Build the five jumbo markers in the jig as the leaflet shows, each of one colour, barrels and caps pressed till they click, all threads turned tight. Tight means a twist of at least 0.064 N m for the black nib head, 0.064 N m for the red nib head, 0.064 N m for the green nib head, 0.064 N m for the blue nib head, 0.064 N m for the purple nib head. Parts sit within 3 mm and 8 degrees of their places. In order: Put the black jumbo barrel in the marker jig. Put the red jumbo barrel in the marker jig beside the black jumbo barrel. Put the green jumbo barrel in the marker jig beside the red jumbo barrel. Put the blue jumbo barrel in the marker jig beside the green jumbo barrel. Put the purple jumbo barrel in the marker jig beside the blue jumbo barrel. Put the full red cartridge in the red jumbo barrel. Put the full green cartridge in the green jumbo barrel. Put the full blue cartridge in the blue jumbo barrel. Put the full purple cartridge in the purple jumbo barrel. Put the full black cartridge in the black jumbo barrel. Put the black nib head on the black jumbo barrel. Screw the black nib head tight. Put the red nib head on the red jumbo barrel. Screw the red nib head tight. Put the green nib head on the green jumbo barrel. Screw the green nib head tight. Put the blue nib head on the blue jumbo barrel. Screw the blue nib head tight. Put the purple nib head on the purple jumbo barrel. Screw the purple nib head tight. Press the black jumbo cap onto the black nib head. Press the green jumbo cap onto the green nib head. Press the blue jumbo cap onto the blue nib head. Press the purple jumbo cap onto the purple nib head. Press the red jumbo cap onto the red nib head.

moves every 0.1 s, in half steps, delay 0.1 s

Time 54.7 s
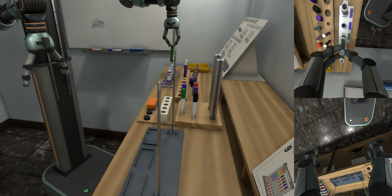C524 R414551416500600500553500585126t500425646i512574647m488574647e346503457 L538545546503600499403503523005t500512645i512489646m488490647e473480595

L498504499
L500514497
L500526497
L498536499
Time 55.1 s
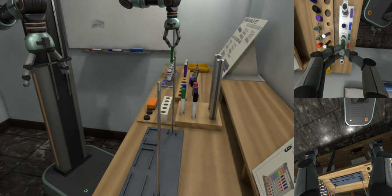C524 R414551416500600500553500585126t500425646i512574647m488574647e346503457 L539547546503600499403503523005t500512645i512489646m488490647e473482593

L497556500
L497570500
L494572500
L497558500
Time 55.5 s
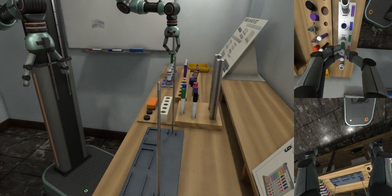C524 R414551416500600500553500585126t500425646i512574647m488574647e346503457 L539559546503600499403503523005t500512645i512489646m488490647e469489587

L497540500
L496524499
L497508500
hold
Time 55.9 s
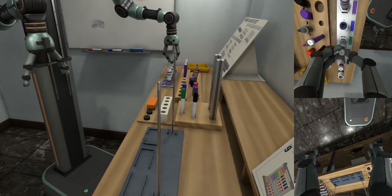C524 R414551416500600500553500585126t500425646i512574647m488574647e346502457 L538569546503600499403503523005t500512645i512489646m488490647e467494582

hold
hold
L498498499500498500500t500496499i500503499m500504499
L498496499500496500500t500499500i500501500m500501500
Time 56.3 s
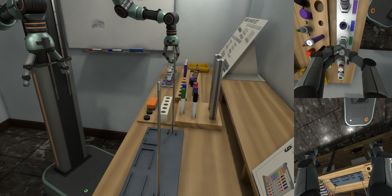C524 R414551416500600500553500585126t500425646i512574647m488574647e346503457 L538569546503600499403503523005t500512645i512489646m488490647e467494582

L497490500t500502500i500498500m500498500
L497482500t500503500i500497500m500497500
L502468504t500504500i500496500m500496500
L511460509t500508500i500492500m500490500
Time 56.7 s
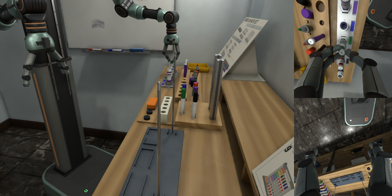C524 R414551416500600500553500585126t500425646i512574647m488574647e346503457 L538567546503600499402503521010t500515645i512486647m488488647e467493583

L531472529t500507500i500492500m500490500
L550492543t500506500m500493500
L562502550
L566506548
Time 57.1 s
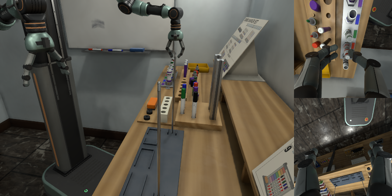C524 R413551416500600500553500585126t500425646i512574647m488574647e346503457 L547563553503600499402503521026t500522646i512479647m488479647e472489585

L561508539500502497500
L556510527
L543512511501502498500
L533510502
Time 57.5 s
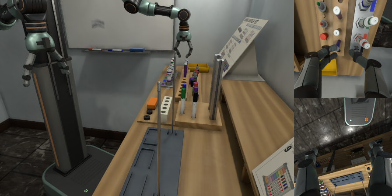C524 R414551416500600500553500585126t500425646i512574647m488574647e346502457 L560565561503600499403504522028t500523646i512478647m488478647e481488579

L514504499
L503498500
hold
hold
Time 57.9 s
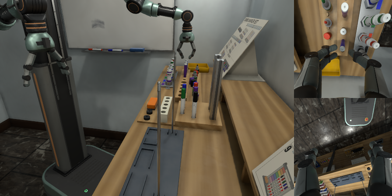C524 R414551416500600500553500585126t500425646i512574647m488574647e346502457 L563567561503600499403503522028t500523646i512478647m488478647e485488574

L497498500
hold
L498506499t500495500i500505500m500506500
L497522497
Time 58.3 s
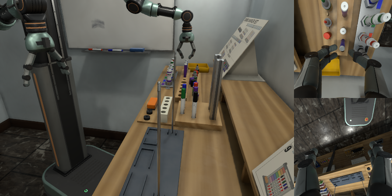C524 R414551416500600500553500585126t500425646i512574647m488574647e346502457 L563567561504600499403504522028t500523646i512478647m488478647e485488574

L497528497t500495500i500505500m500506500
L496520499t500495500i500505500m500506500
L497508500t500495500i500505500m500506500
L497502500t500495500i500505500m500506500
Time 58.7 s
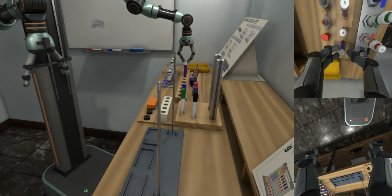C524 R414551416500600500553500585126t500425646i512574647m488574647e346503457 L563572561504600499403504522015t500516646i512484647m488486647e486489571

Lt500495500i500505500m500506499
Lt500495500i500505500m500507499
Lt500498499i500501499m500502499
Lt500495497i500503498m500504498
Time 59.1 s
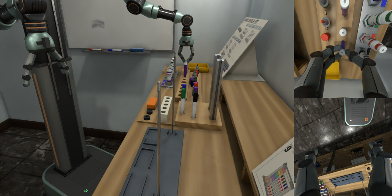C524 R414551416500600500553500585126t500425646i512574647m488574647e346502457 L563572561504600499403504522007t500513646i512488647m488490647e486489570

Lt500492496i500506497m500506497
Lt500491496i500507497m500507497
hold
hold
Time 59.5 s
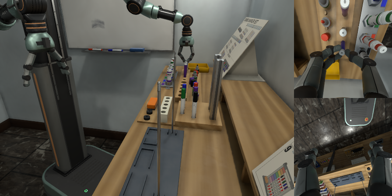C524 R414551416500600500553500585126t500425646i512574647m488574647e346503457 L563572561504600499403504522006t500512645i512488646m488491647e486489570

hold
L496496499
hold
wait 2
L497468500
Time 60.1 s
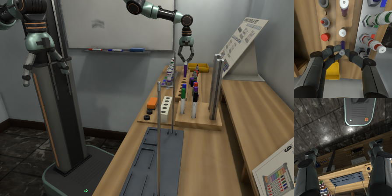C524 R414551416500600500553500585126t500425646i512574647m488574647e346502457 L563572561504600499403504522005t500512645i512488646m488491646e486490571

L495438496
L480424483
L460428464
L444436445
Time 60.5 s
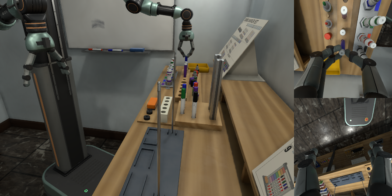C524 R414551416500600500553500585126t500425646i512574647m488574647e346502457 L562562559504600499403504522005t500512645i512488646m488491646e483488577

L433450433
L429456429
L430458431
L435462434
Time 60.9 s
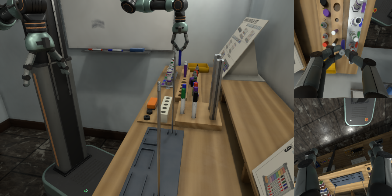C524 R414551416500600500553500585126t500425646i512574647m488574647e346503457 L549551546504600500403504522005t500512645i512488646m488491646e476488584

L440468441
L452484454
L467498467
L483502483
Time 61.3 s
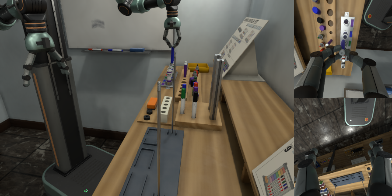C524 R414551416500600500553500585126t500425646i512574647m488574647e346503457 L537545534504600499403504522005t500512645i512488646m488491646e471492582

hold
hold
hold
L497498500
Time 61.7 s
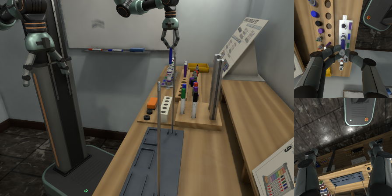C524 R414551416500600500553500585126t500425646i512574647m488574647e346503457 L535545531504600499403504522005t500512645i512488646m488491646e470493581

hold
L496500499
hold
hold
hold
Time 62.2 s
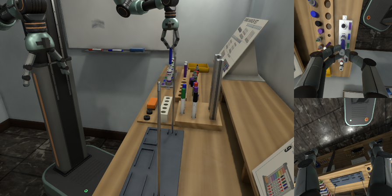C524 R414551416500600500553500585126t500425646i512574647m488574647e346503457 L535546531504600499403504522005t500512645i512488646m488491646e470494581

L500504500
L503512500
L501524498
L498538499
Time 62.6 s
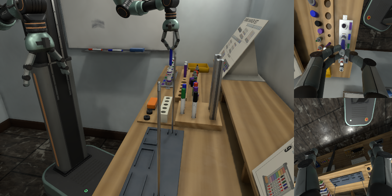C524 R414551416500600500553500585126t500425646i512574647m488574647e346503457 L535548531504600499403504522005t500512645i512488646m488491646e470494580

L497556500
L496570502
L496570502
L497560500
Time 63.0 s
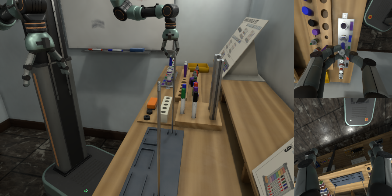C524 R414551416500600500553500585126t500425646i512574647m488574647e346503457 L535561532503600499403503522005t500512645i512488646m488491646e466498575

L498540499
L497522500
L497508500
hold
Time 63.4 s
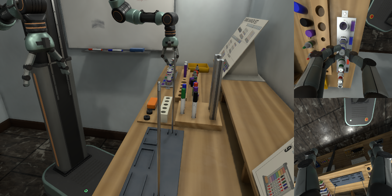C524 R414551416500600500553500585126t500425646i512574647m488574647e346503457 L535569532503600499403504522005t500512645i512488646m488491646e464501571

hold
hold
hold
L500498500
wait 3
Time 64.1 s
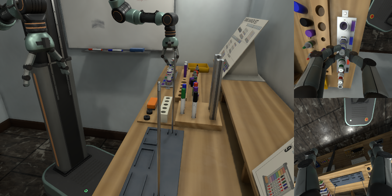C524 R414551416500600500553500585126t500425646i512574647m488574647e346503457 L535569532504600499403504522005t500512645i512488646m488491646e464501571

L499496502500498500500t500496498i500503499m500503499
L499494502500496500500t500501500i500501500m500501500
L497490500t500502500i500498500m500498500
L498482499t500502500i500497500m500497500
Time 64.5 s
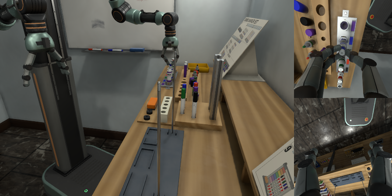C524 R414551416500600500553500585126t500425646i512574647m488574647e346503457 L535569532504600499402504521007t500513645i512488646m488491647e464501571

L502462501t500503500i500496500m500496500
L509448505t500507500i500491500m500489500
L538466517t500508500m500489500
L568496528500502500500m500492500
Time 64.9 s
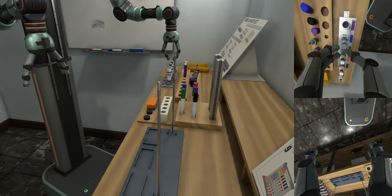C524 R413551416500600500553500585126t500425646i512574647m488574647e346503457 L537561532504600499402504521018t500518645i512482646m488484647e466499574

L580514529i500498500
L574522518500502500500
L557520507500502500500
L541516498
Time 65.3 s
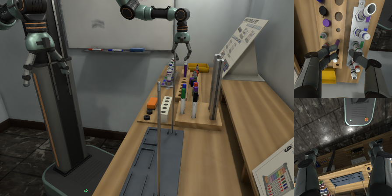C524 R414551416500600500553500585126t500425646i512574647m488574647e346503457 L554565538503600499403503522028t500523645i512478646m488478647e477496568

L518506497501502498500
L504500498
hold
hold
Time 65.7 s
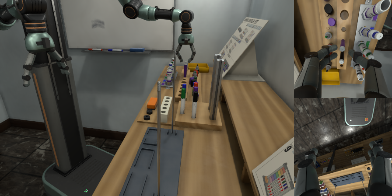C524 R414551416500600500553500585126t500425646i512574647m488574647e346502457 L558567537503600499403503523028t500523645i512478646m488478647e482496563

L497514500t500496500i500504500m500505500
L497530503t500495500
L499526502i500504500m500505500
L497514500t500495500i500504500m500505500
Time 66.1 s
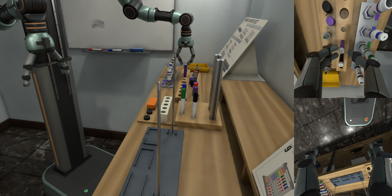C524 R414551416500600500553500585126t500425646i512574647m488574647e346503457 L558571538503600499403503523021t500519645i512481646m488482647e482496562

Lt500495500i500504500m500505500
Lt500495500i500504500m500505500
Lt500495500i500504500m500506500
Lt500495500i500504500m500506500
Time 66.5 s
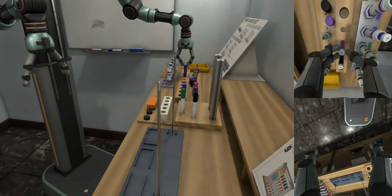C524 R414551416500600500553500585126t500425646i512574647m488574647e346502457 L558572538503600499403503523011t500514645i512485646m488487647e481496561

Lt500500501i500505500m500506500
Lt500498499i500501499m500502499
Lt500494497i500503498m500504497
Lt500490495i500504498m500505497
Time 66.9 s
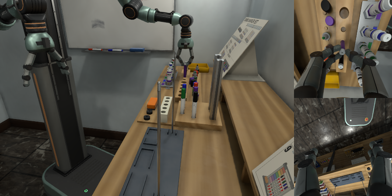C524 R414551416500600500553500585126t500425646i512574647m488574647e346502457 L558572538503600500403503523008t500513646i512487647m488490647e481496561

L498494499i500506498
L498472499m500506498
L496448499
L484432491
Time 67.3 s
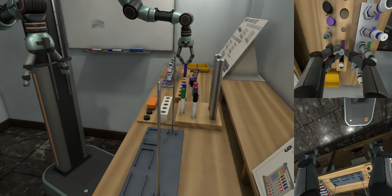C524 R414551416500600500553500585126t500425646i512574647m488574647e346502457 L558569537503600500403503523005t500511645i512487646m488490647e481496562

L470428480i500506498
L452436464
L438446453
L430452446
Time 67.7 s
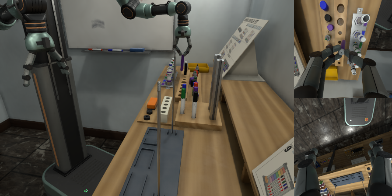C524 R414551416500600500553500585126t500425646i512574647m488574647e346502457 L550555532504600500403504523005t500511645i512487646m488490647e478496568

L432456448
L438462453
L445470459
L455484467
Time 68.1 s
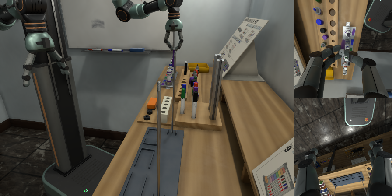C524 R414551416500600500553500585126t500425646i512574647m488574647e346503457 L537546521504600499403504523005t500511645i512487646m488490647e471500567

L468496479
L483500489
hold
hold
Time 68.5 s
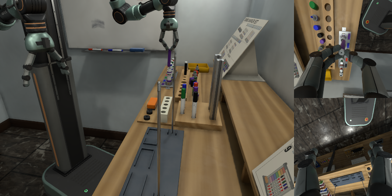C524 R413551416500600500553500585126t500425646i512574647m488574647e346503457 L531545517503600499403504523005t500511645i512487646m488490647e467503563

hold
hold
L501506498
L504514498
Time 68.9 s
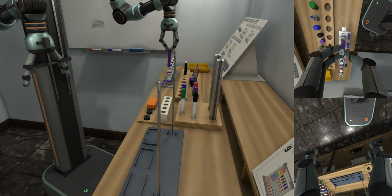C524 R414551416500600500553500585126t500425646i512574647m488574647e346503457 L532545517503600499403503523005t500511645i512487646m488490647e467503563

L501526498
L498536499
L496556502
L495572503
